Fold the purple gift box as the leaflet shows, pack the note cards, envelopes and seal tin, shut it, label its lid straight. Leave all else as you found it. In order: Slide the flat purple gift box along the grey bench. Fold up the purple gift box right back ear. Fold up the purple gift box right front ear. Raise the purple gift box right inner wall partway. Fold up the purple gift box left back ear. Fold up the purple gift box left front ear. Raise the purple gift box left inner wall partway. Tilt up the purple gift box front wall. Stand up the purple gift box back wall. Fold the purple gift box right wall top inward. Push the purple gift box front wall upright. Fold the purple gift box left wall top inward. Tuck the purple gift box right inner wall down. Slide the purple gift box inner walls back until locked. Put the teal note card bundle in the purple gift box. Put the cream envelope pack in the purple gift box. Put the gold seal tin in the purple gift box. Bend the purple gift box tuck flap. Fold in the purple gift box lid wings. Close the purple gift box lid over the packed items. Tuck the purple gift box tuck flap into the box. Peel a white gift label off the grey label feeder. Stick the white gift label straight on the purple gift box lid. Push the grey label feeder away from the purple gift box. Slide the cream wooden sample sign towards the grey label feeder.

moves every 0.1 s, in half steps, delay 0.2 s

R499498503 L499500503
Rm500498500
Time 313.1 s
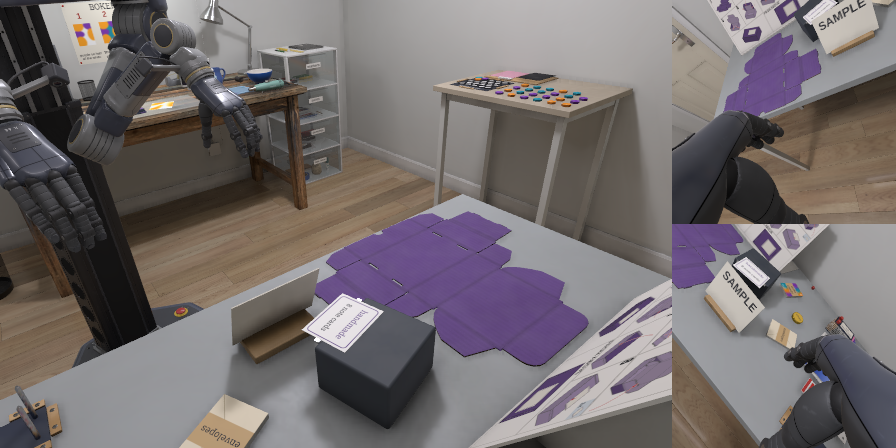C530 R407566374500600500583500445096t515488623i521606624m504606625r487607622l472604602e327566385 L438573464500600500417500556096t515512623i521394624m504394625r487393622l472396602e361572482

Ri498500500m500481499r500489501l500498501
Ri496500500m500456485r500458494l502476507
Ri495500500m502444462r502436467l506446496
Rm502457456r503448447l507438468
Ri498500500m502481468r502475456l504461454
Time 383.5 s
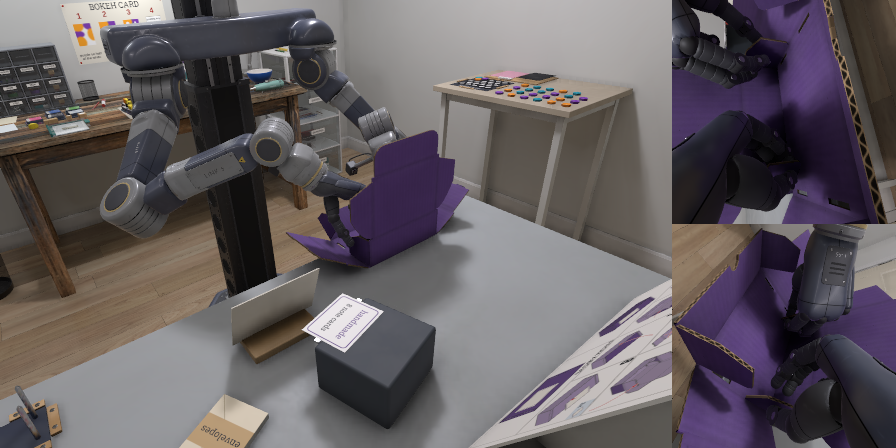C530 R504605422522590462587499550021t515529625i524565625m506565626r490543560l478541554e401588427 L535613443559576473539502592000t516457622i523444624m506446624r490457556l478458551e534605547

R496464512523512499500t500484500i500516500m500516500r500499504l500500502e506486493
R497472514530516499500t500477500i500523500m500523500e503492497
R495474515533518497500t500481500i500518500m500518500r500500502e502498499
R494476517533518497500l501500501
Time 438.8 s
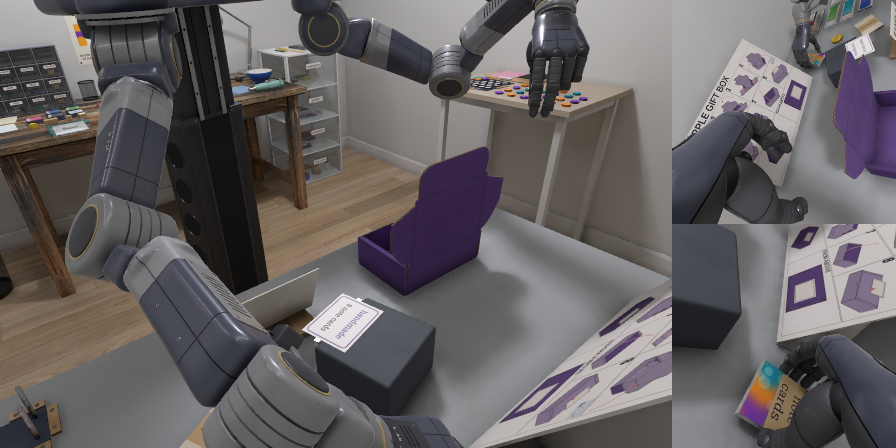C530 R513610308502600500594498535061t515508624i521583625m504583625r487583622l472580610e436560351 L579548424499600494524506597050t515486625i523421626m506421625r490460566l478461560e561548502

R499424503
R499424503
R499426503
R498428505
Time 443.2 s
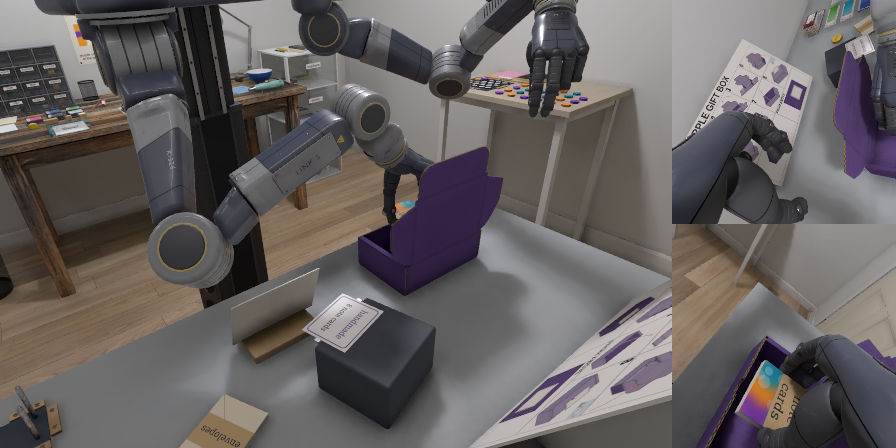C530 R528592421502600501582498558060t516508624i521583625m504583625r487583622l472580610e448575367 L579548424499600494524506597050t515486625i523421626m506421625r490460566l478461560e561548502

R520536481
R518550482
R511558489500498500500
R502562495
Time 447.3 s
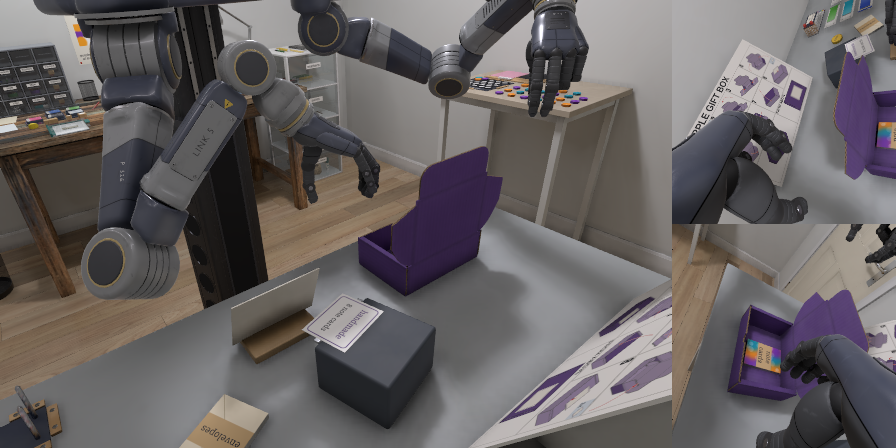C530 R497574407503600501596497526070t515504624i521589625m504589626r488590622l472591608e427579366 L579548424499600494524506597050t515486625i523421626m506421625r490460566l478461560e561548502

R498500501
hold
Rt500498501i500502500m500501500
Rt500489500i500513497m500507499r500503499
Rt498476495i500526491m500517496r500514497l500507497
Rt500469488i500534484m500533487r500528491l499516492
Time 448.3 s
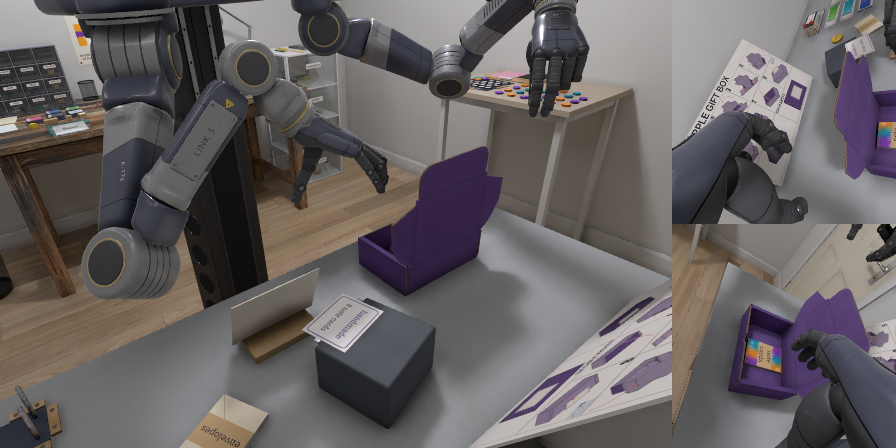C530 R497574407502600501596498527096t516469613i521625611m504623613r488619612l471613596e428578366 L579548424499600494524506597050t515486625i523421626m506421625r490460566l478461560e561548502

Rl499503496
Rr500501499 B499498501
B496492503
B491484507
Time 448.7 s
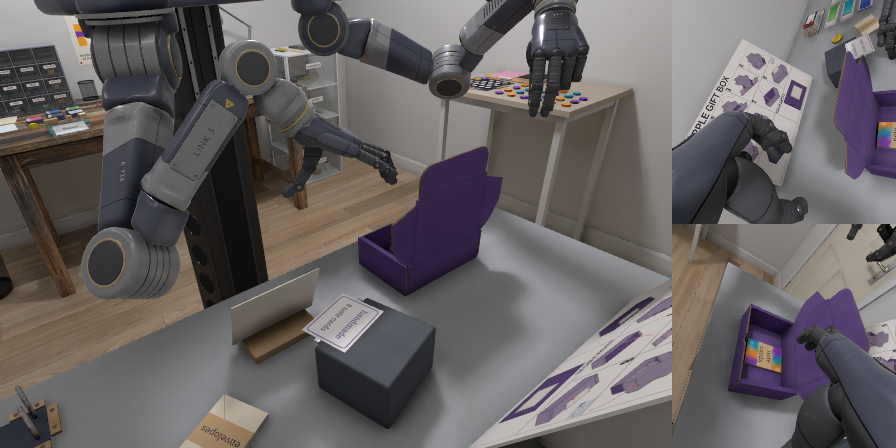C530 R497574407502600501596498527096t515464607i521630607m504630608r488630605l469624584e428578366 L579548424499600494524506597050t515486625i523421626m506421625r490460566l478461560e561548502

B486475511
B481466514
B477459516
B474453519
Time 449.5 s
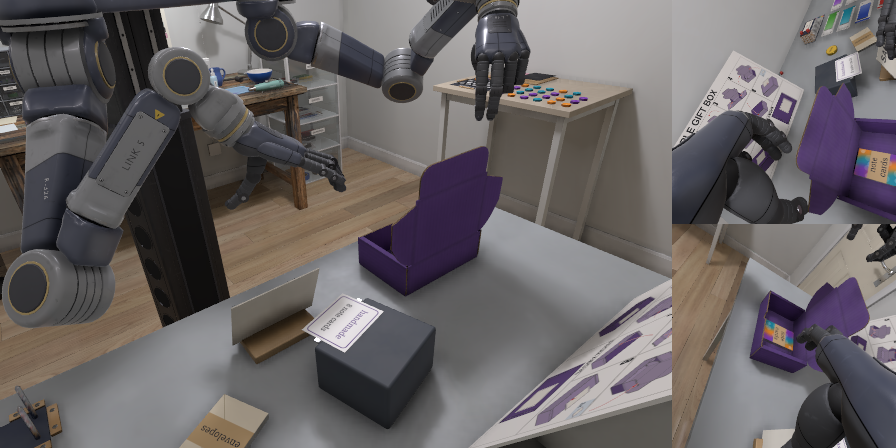C530 R474574399502600501594498534096t515464607i521630607m504630608r488631604l469625583e408579353 L554547423500600494517506598050t515486625i523421626m506421625r490460566l478461560e531548499

B468441525
B469442524
B470445523
B473449522
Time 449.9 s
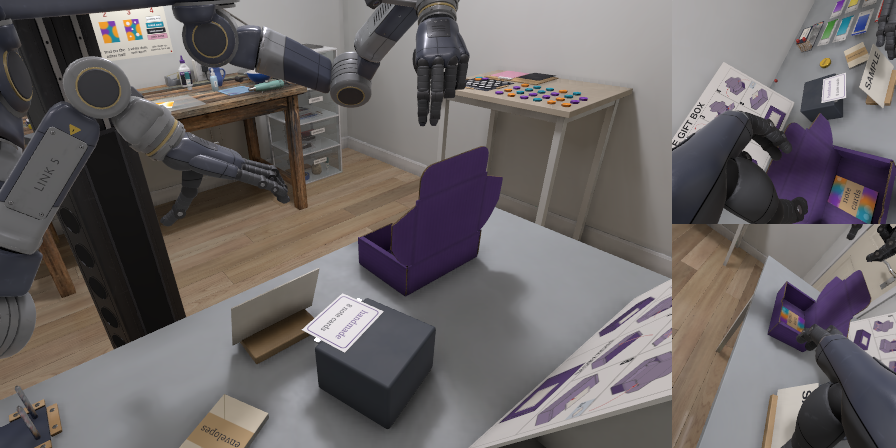C530 R452574389502600501591498541096t515464607i521630607m504630608r488631604l469625583e390578338 L530547419500600494509506599050t515486625i523421626m506421625r490460566l478461560e501548493

B475454519
B478460516
B482467514
B487475511
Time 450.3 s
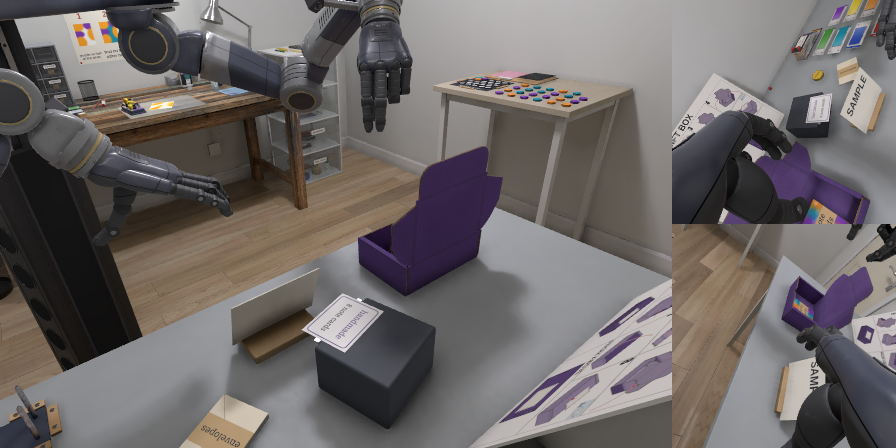C530 R434574379502600501588498547096t515464607i521630607m504630608r488631604l469625583e375578325 L510547415501600494503506600050t515486625i523421626m506421625r490460566l478461560e476548487

B491484507
B495493503
hold
hold
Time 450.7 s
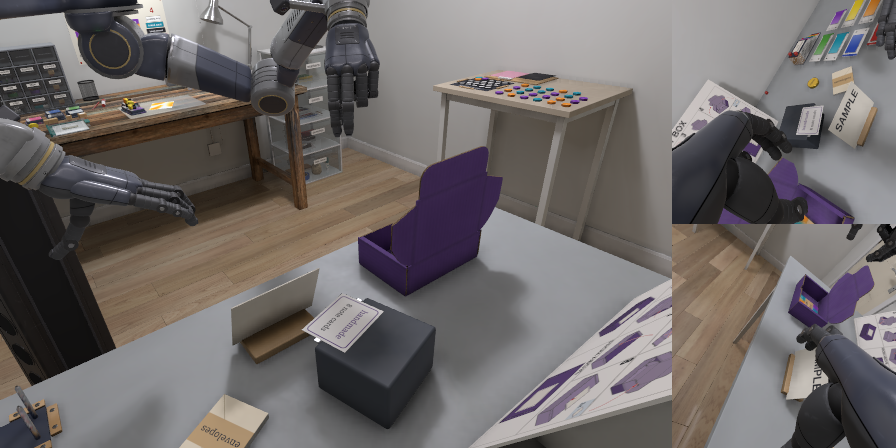C530 R424574373502600501587498550096t515464607i521630607m504630608r488631604l469625583e368578317 L499547411501600495499505600050t515486625i523421626m506421625r490460566l478461560e463548482

hold
hold
hold
R519494466500484500500t500504504i500494505m500494505r500494505l502496506
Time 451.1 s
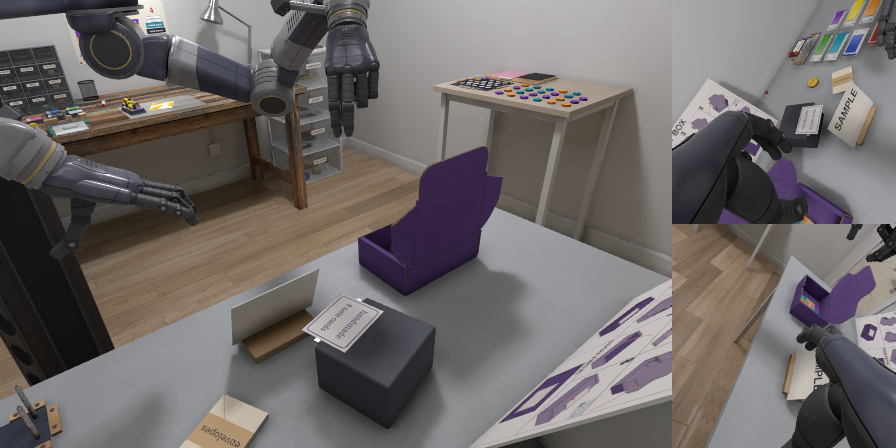C530 R425574374502600501586498550096t515464607i521630607m504630608r488631604l469625583e368578317 L500548412500600494499506600050t515486625i523421626m506421625r490460566l478461560e463548483

R543490435500468500500t500512510i500488510m500488510r500488510l503490511
R552488421500464500500i500488510m500488510
R552488421500464500500t500510507i500489508m500489508r500489508l501491509
R551488423501464497500t500506503r500495504l500496503
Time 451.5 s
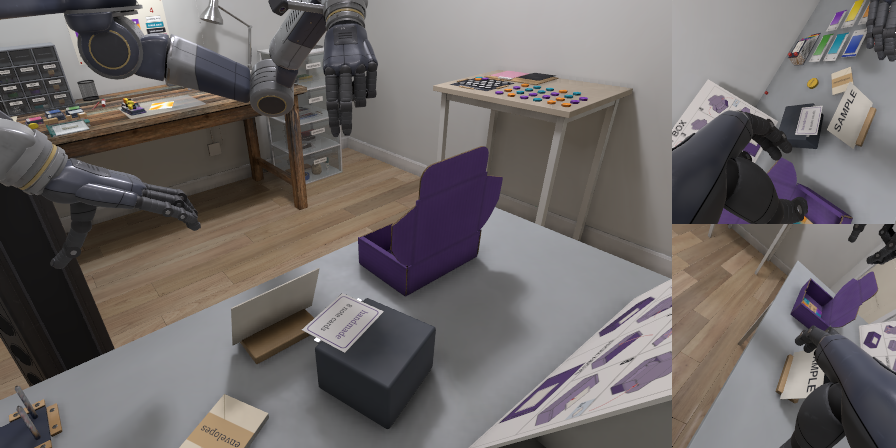C530 R429573367501600501580498560096t515468610i521625611m504625613r488626609l471621588e367576314 L499547412501600494499506600050t515486625i523421626m506421625r490460566l478461560e463548483

R548494427501464497500t500504502r500496503l500497503
R545506430499466498500t500498499i500498501
R541518436497472499500t500498499i500496502m500498501
R536534444498482501500i501500500m501500500
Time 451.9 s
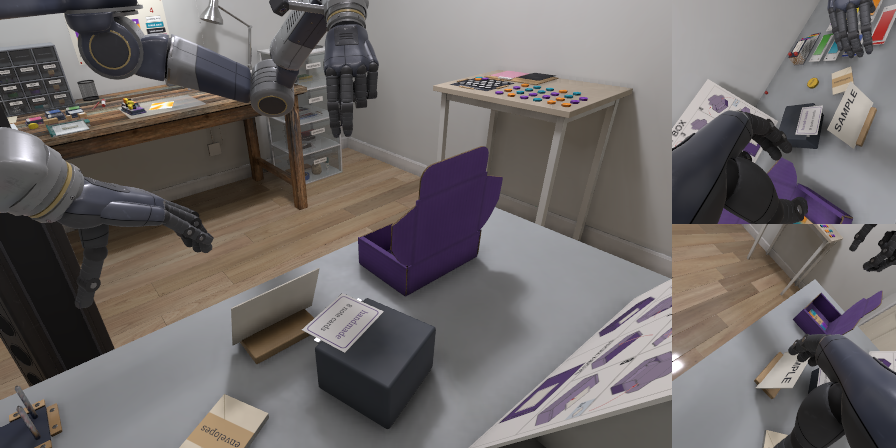C530 R440571350501600502561497580096t515479618i521614619m504615621r488616617l472612597e370569308 L499548412501600494499506600050t515486625i523421626m506421625r490460566l478461560e463548483

R531548453500492500500t500503501
R528560458499496498500t500506502i500499500m500499500e499504503
R525566460499496498500t500501501i500501500m500501500
R525568460499496498500t500501500i500499500m499500500
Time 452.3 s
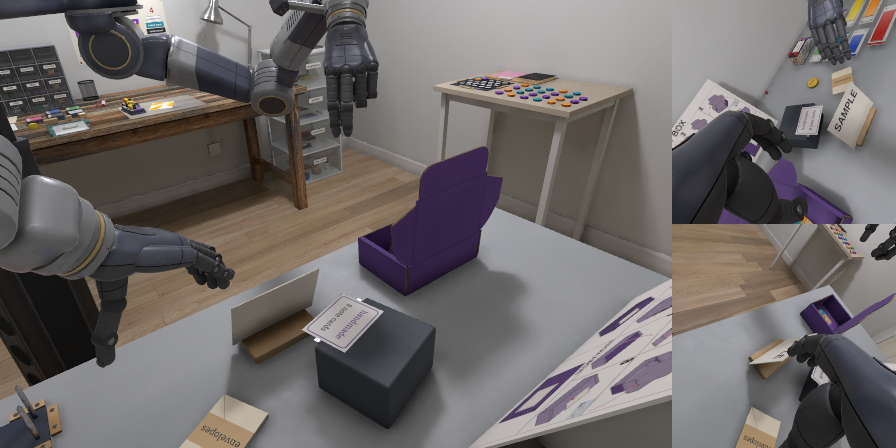C530 R450580337501600502548497588096t515479618i521613620m504614621r488615617l472612597e373566307 L499548412501600494499506600050t515486625i523421626m506421625r490460566l478461560e463548483

R524564464498496501500t500499500i500502500m500501500
R514538477498498501500
Rt500499500
R496498502
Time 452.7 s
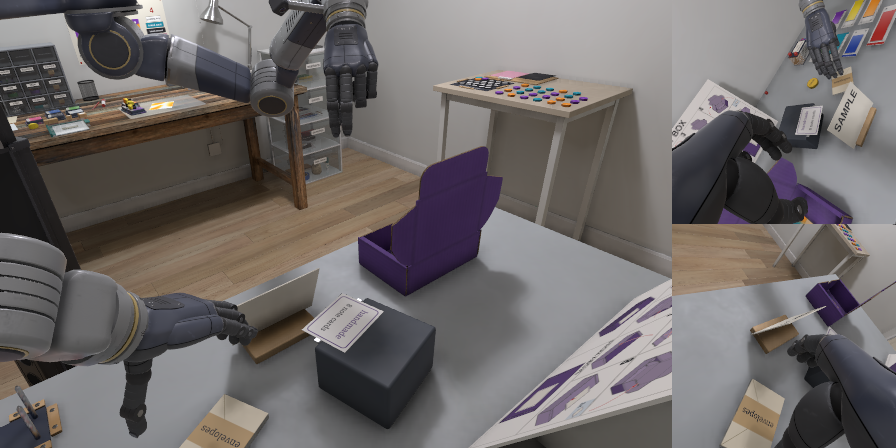C530 R455594328500600502545498589096t515480619i521614620m504614621r488615617l472612597e375567308 L499548412501600494499506600050t515486625i523421626m506421625r490460566l478461560e463548483

hold
hold
hold
R501500502
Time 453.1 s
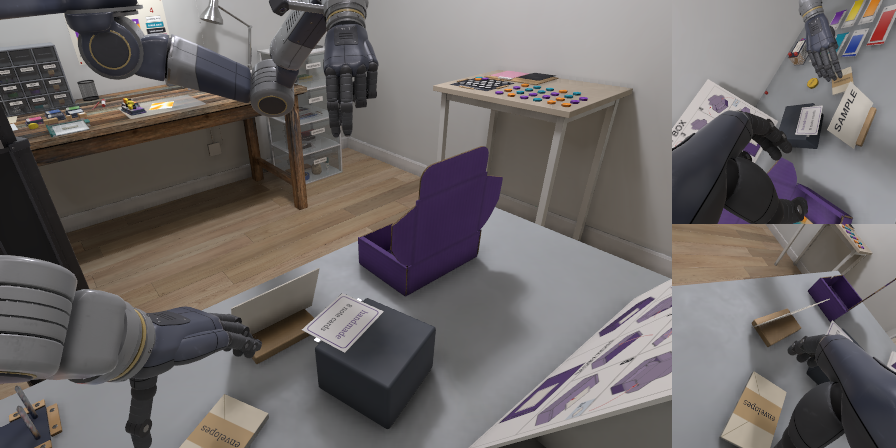C530 R455595328501600502545498589096t515480619i521614620m504614621r488615617l472612597e374568308 L499548412501600494499506600050t515486625i523421626m506421625r490460566l478461560e463548483

R502498504
hold
hold
hold
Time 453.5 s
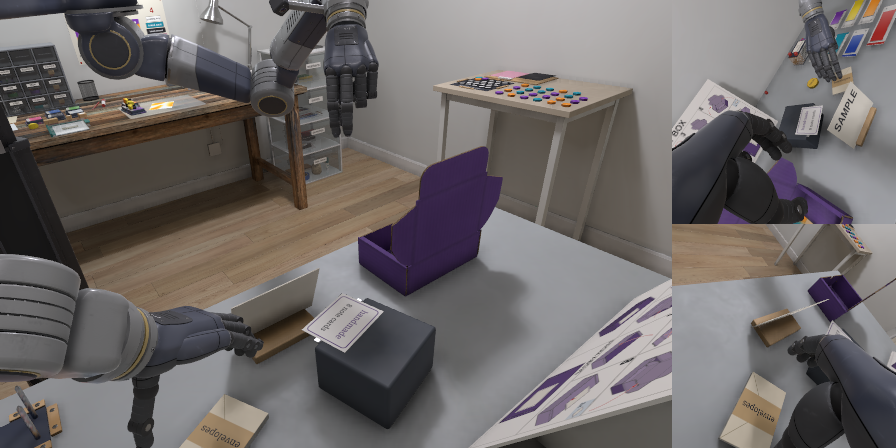C530 R456595328501600502545498589096t515480619i521614620m504614621r488615617l472612597e375567309 L499548412501600494499506600050t515486625i523421626m506421625r490460566l478461560e463548483

R496528502t500502501i500498501m500498501r500498501l500498501
R497558503t500504502i500495502m500495502r500495503l500495503
R499566503t500503501i500494502m500498500
R498560501t500507502i500493502m500498500e494514511
R498546501499498498500t500501500i500499500m500501500
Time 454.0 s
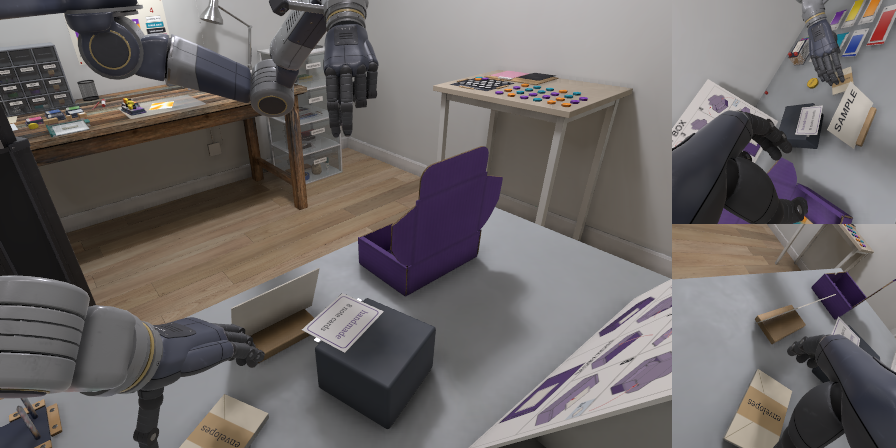C530 R456601329501600502545498589096t515481619i521612621m504612622r488613618l472609598e374570310 L499548412501600494499506600050t515486625i523421626m506421625r490460566l478461560e463548483

R498532501t500503501i500499501m500499501r500496501l500497503
R498522501t500498500i500502500
R496518502t500507504i500493503m500490503r500488501l500492505
R498510501t500507504i500490503m500489503r500493501l500492504
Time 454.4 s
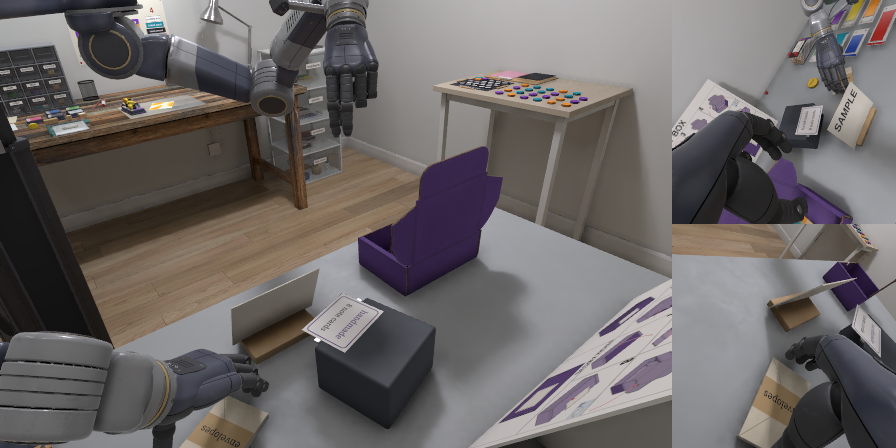C530 R456612329501600502544498590096t515486621i521608623m504611623r488608621l472606601e372573313 L499548412501600494499506600050t515486625i523421626m506421625r490460566l478461560e463548483

R498502501t500509503i500490502m500490502r500494500
Rt500503501i500497501m500494501r500502500
Ri500497501m500499500r500499500l500499501
Rt500509502i500495501r500498501
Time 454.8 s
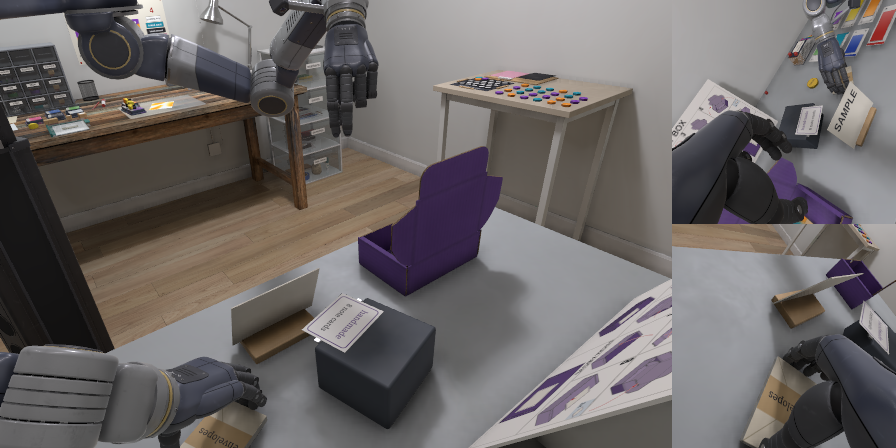C530 R456614329501600502544498590096t515489623i521601625m504601625r488600621l472598605e372574313 L499548412501600494499506600050t515486625i523421626m506421625r490460566l478461560e463548483

Rt500515503i500491502m500498500
hold
Rt500517503i500489501m500493500l501497501
Ri499488501
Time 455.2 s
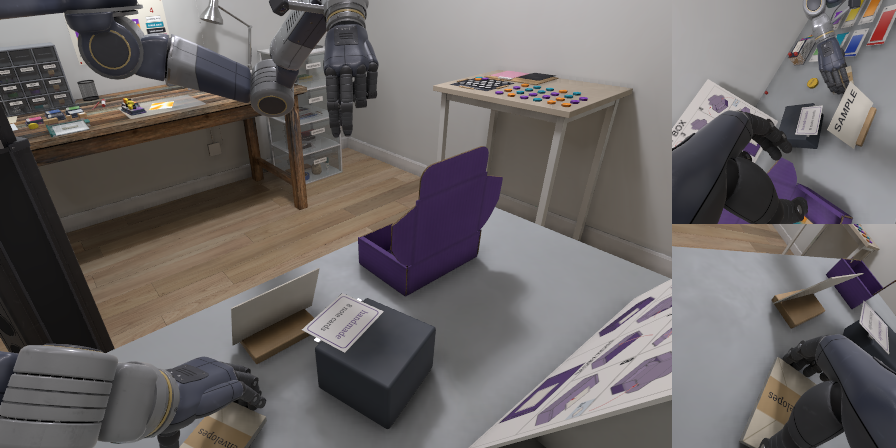C530 R456614329501600502544498590095t515491624i521601625m504601625r488600622l472597606e372574313 L499548412501600494499506600050t515486625i523421626m506421625r490460566l478461560e463548483

Rt500516503
R498494501
R498466501
R498436501
R498422501
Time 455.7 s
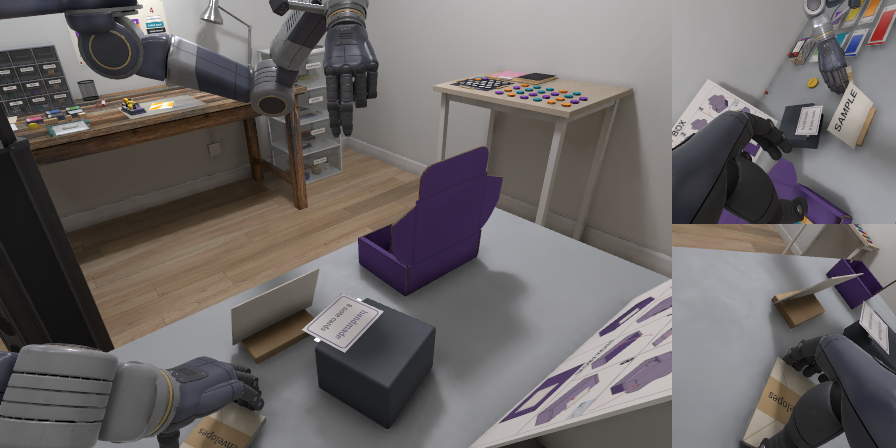C530 R456614329501600501544498590094t515490624i521599625m504600625r488600622l473594607e372574313 L499548412501600494499506600050t515486625i523421626m506421625r490460566l478461560e463548483

R498422501
R498422501e514468477
R498422501e516464476
R497424503e518466480
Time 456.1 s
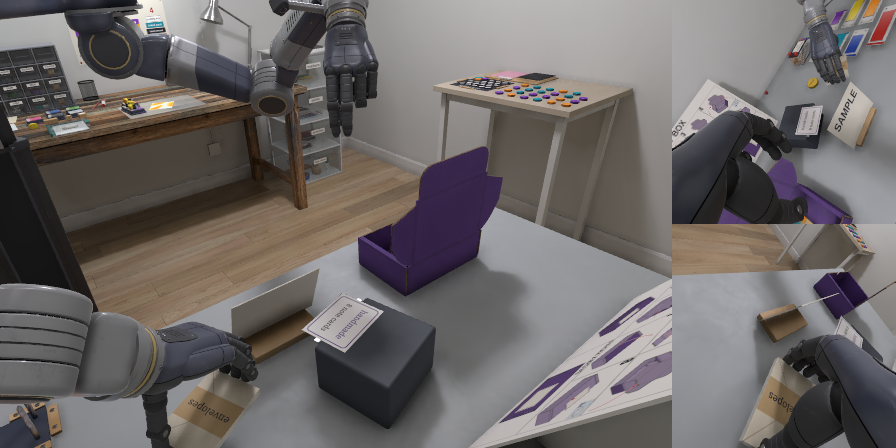C530 R456597329501600501545498590094t515490624i521599625m504600625r488599622l473594607e374568309 L499548412501600494499506600050t515486625i523421626m506421625r490460566l478461560e463548483

R499430507
R499438513
R498448520500502500500
R496456538500510500500
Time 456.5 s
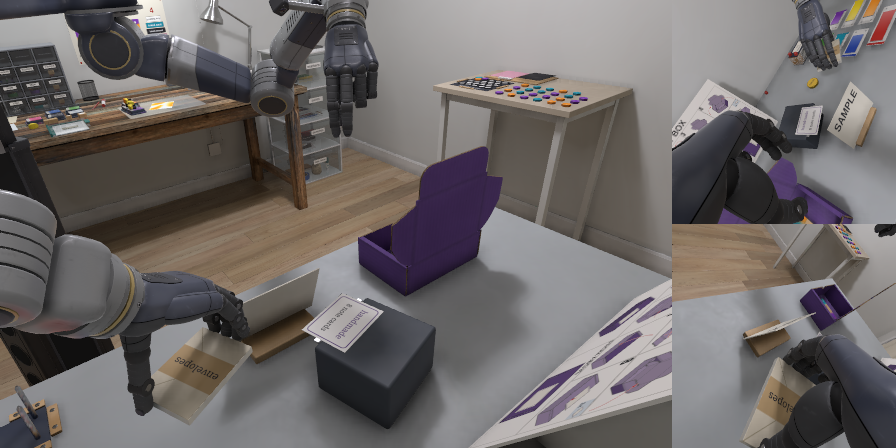C530 R456583329501600501544498590094t515490624i521599625m504600625r488599622l473594607e377562306 L499548412501600494499506600050t515486625i523421626m506421625r490460566l478461560e463548483

R496468554501520502500
R497486572500528500500
R498500590500534500500e498524516
R496510603502534499500e502526521
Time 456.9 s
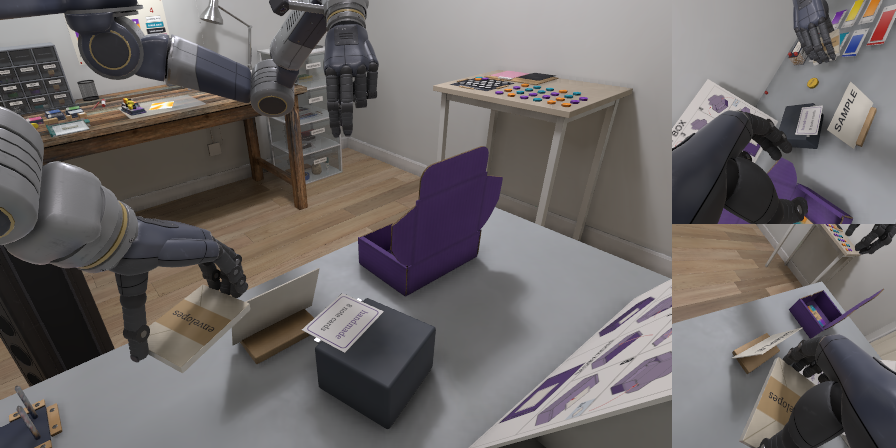C530 R456573337501600501551498586094t515490624i521599625m504600625r488599622l473594607e379561305 L499548412501600494499506600050t515486625i523421626m506421625r490460566l478461560e463548483

R496518607502534499500
R494520608500536500500
R496518601500534500500
R498510564502520499500
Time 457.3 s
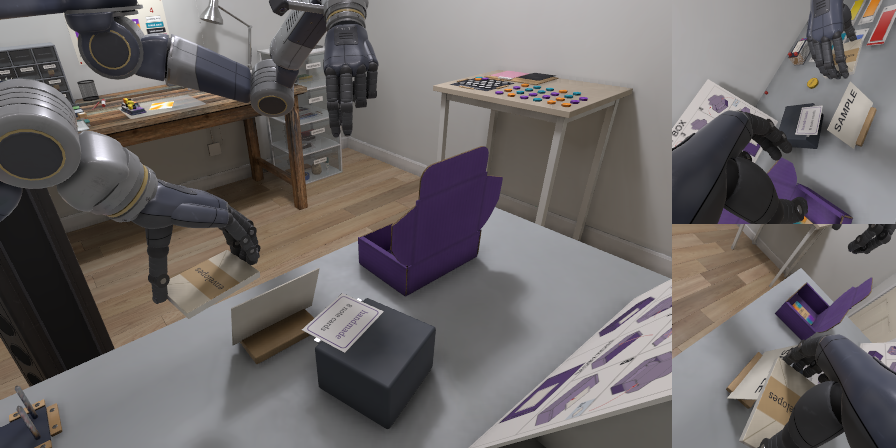C530 R455576361501600501574498568094t515490624i521599625m504600625r488599622l473594607e381568312 L499548412501600494499506600050t515486625i523421626m506421625r490460566l478461560e463548483

R498502520
hold
hold
hold
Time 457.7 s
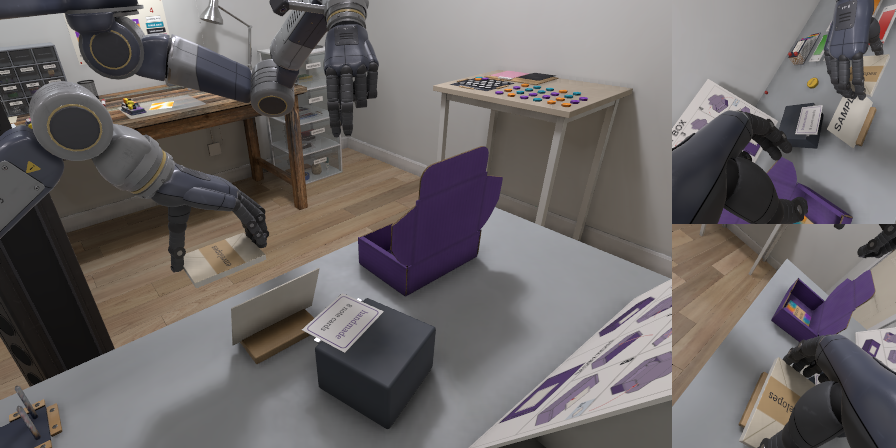C530 R455578373502600501581498558094t515490624i521599625m504600625r488599622l473594607e384569315 L499548412501600494499506600050t515486625i523421626m506421625r490460566l478461560e463548483

hold
R497500499
hold
hold
Rt499517504i501490502r500500499
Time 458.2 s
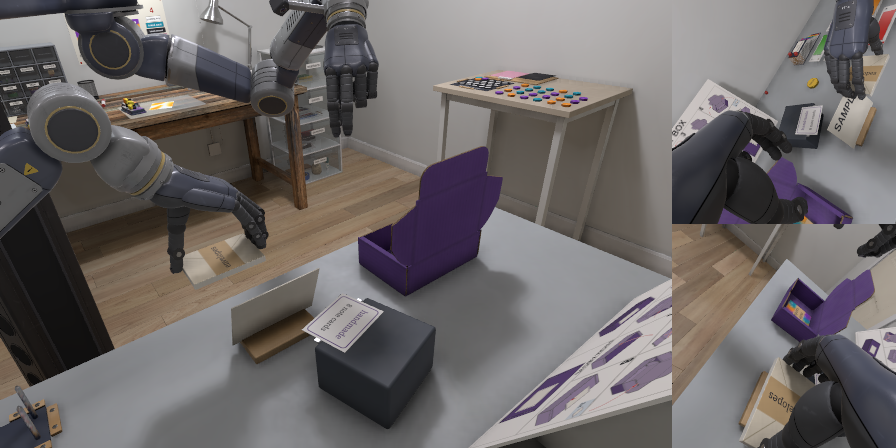C530 R455578372502600501581498558094t515490624i521599625m504600625r488599622l473594607e383570315 L499548412501600494499506600050t515486625i523421626m506421625r490460566l478461560e463548483

hold
B500501500
Rr500498500 B502506500
B505515500
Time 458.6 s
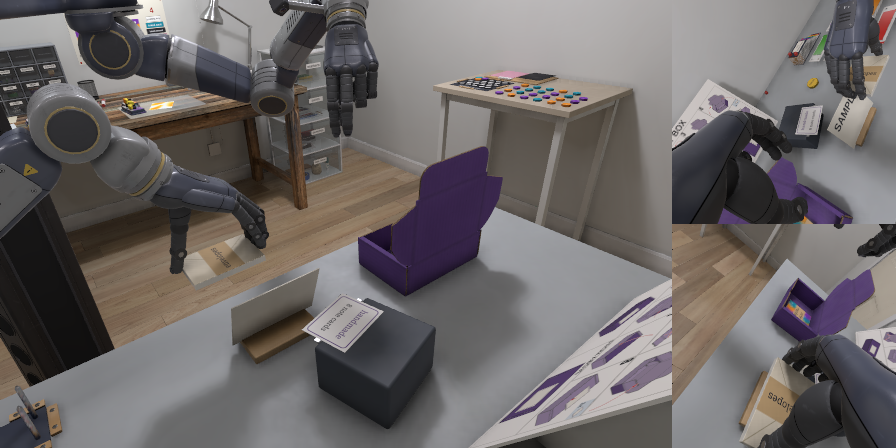C530 R455578372502600501581498558094t514490624i522599625m504600625r488600621l473594607e383570315 L499548412501600494499506600050t515486625i523421626m506421625r490460566l478461560e463548483

Rt501516503i499490501r500497501 B509526500
B513536500
B516545500
B518552500
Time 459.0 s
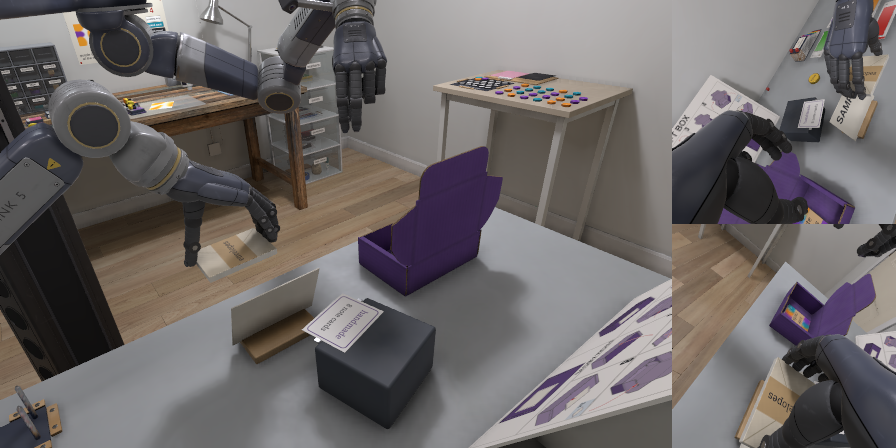C530 R462578380502600502581497558094t515490624i521599625m504600625r488598622l473594607e391570323 L506547419501600495499505600050t515486625i523421626m506421625r490460566l478461560e470548491

B520557500
B521560499
B521562499
B521561500
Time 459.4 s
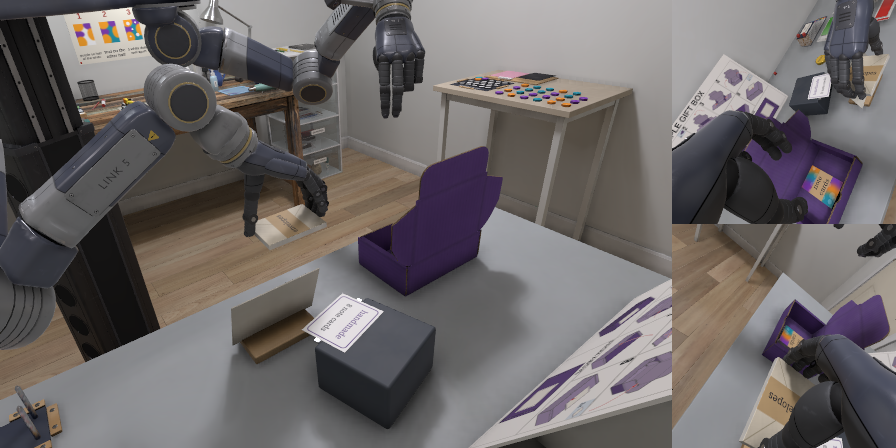C530 R480578399502600501581498558094t515490624i521599625m504600625r488598622l473594607e409570342 L525548439501600494499506600050t515486625i523421626m506421625r490460566l478461560e488548509

B520558500
B519554500
B517548500
B514540500
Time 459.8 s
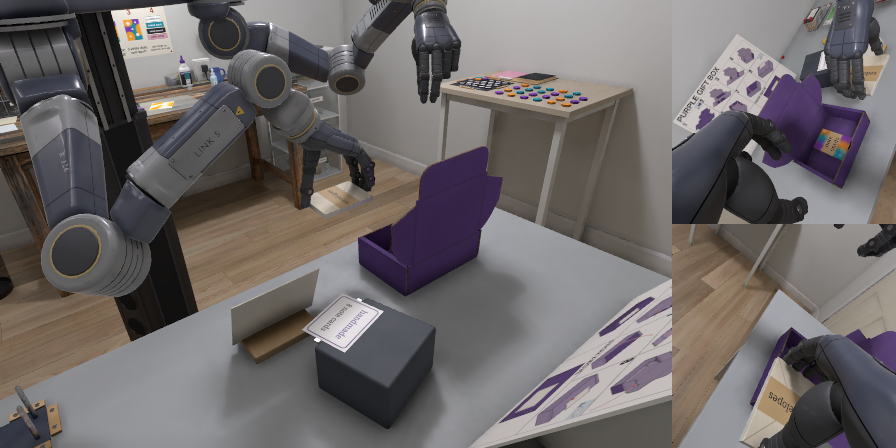C530 R499578419501600501581498558094t515490624i521599625m504600625r488598622l473594607e427570362 L544548459500600494499506600050t515486625i523421626m506421625r490460566l478461560e507548529

B510530500
B507520500
B503510500
hold
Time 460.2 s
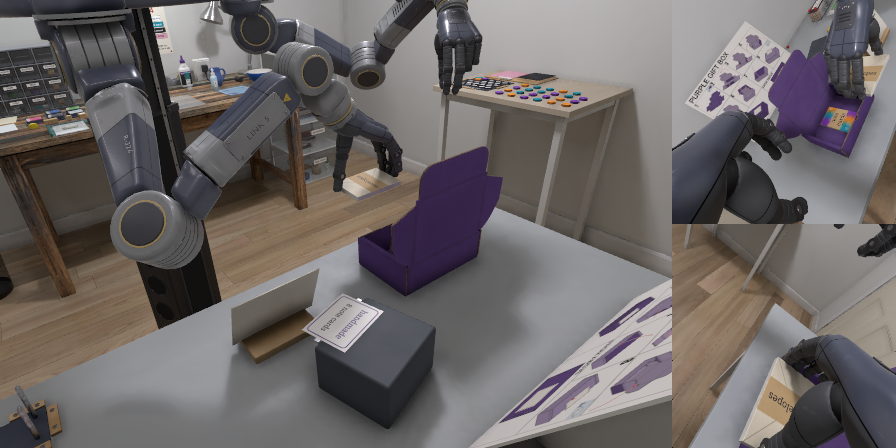C530 R509578430501600501581498558094t515490624i521599625m504600625r488598622l473594607e436570371 L553548470500600494499506600050t515486625i523421626m506421625r490460566l478461560e516548539

hold
hold
hold
hold
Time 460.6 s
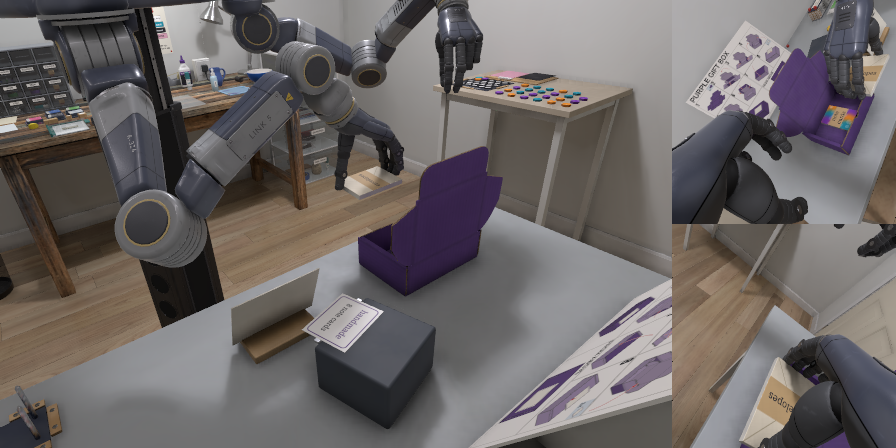C530 R509578430502600502581498558094t515490624i521599625m504600625r488598622l473594607e438570373 L553547470501600494499506600050t515486625i523421626m506421625r490460566l478461560e517548541

Rr500499500
hold
hold
R521518487
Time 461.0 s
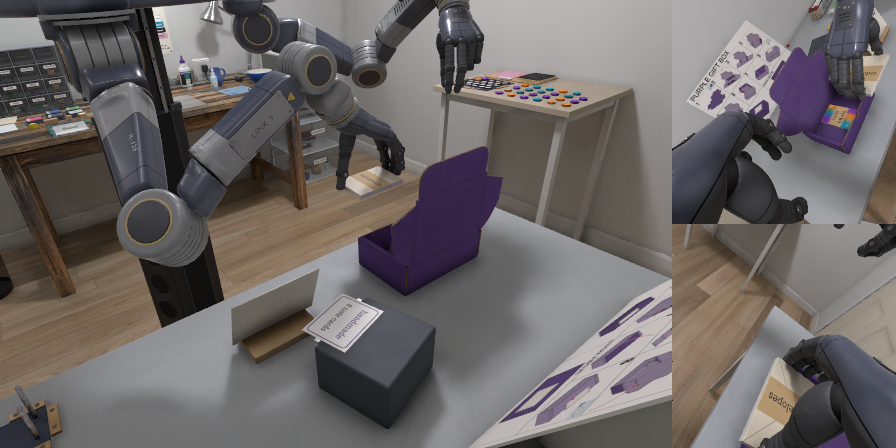C530 R509578430502600501581498558094t515490624i521599625m504600625r488598622l473594607e438570373 L554548470500600494499506600050t515486625i523421626m506421625r490460566l478461560e517548541

R546536475
R556542468
R556542468
R554542469
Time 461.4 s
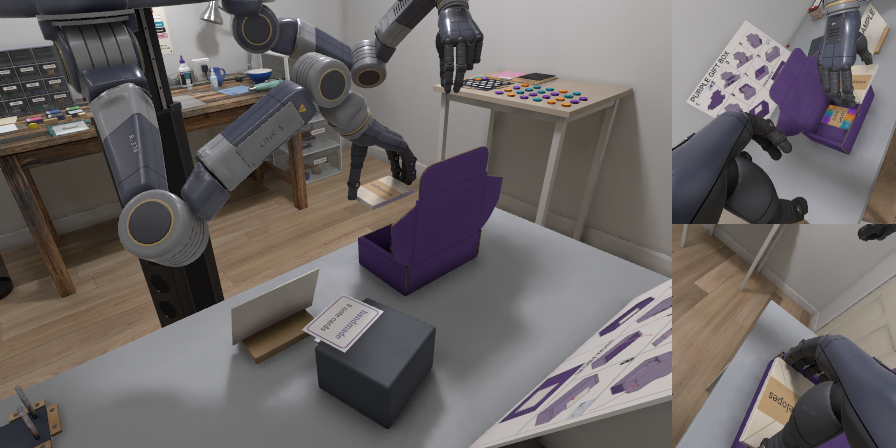C530 R518584426501600501581498558094t515490624i521599625m504600625r488599622l473594607e439570374 L554548470501600494499506600050t515486625i523421626m506421625r490460566l478461560e517548541

R550538473
R530522483
hold
R497498499499502498500
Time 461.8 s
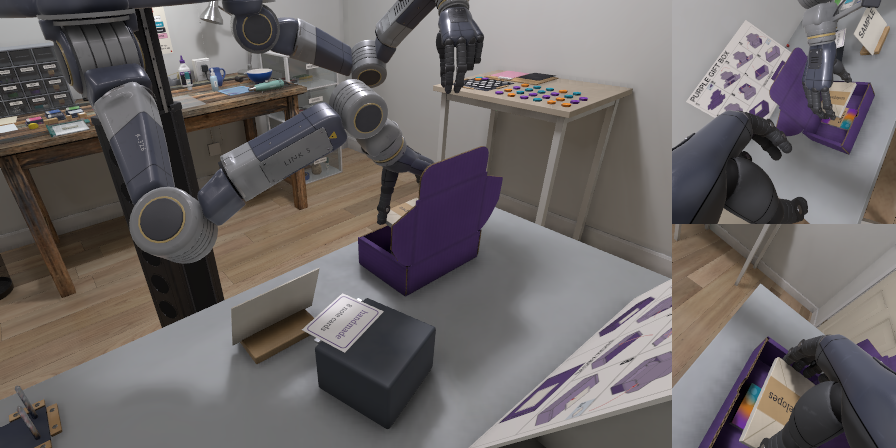C530 R528592421501600501581498558094t515490624i521599625m504600625r488599622l473594607e441570376 L554548470501600494499506600050t515486625i523421626m506421625r490460566l478461560e517548541

hold
hold
R508516493
R516534487500498500500
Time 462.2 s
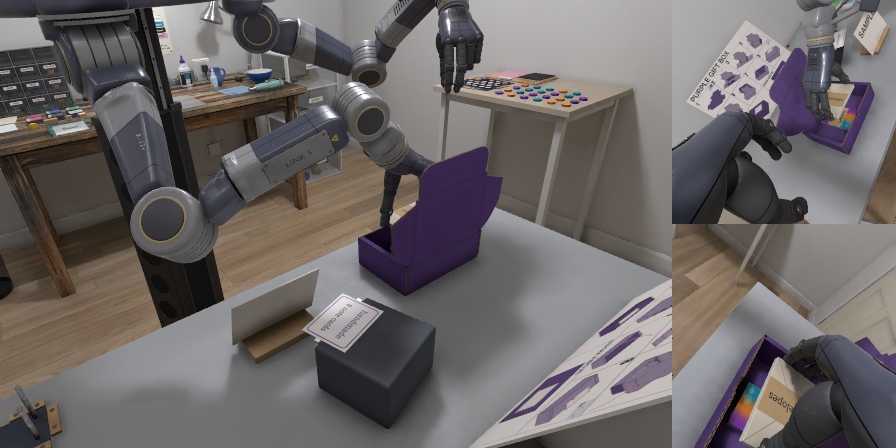C530 R528592420502600501582498558094t515490624i521599625m504600625r488599622l473594607e441570376 L554548470501600494499506600050t515486625i523421626m506421625r490460566l478461560e517548541

R514546488e499504503
R508552493
R502552495
R498548496
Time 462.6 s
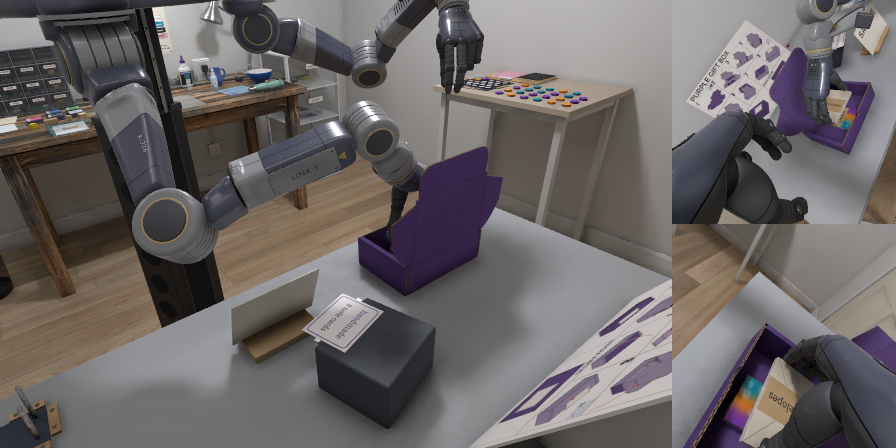C530 R531602418501600501581498558094t515490624i521599625m504600625r488599622l473594607e440572377 L554548470501600494499506600050t515486625i523421626m506421625r490460566l478461560e517548541

R499538498
R497526499
R498512501
hold
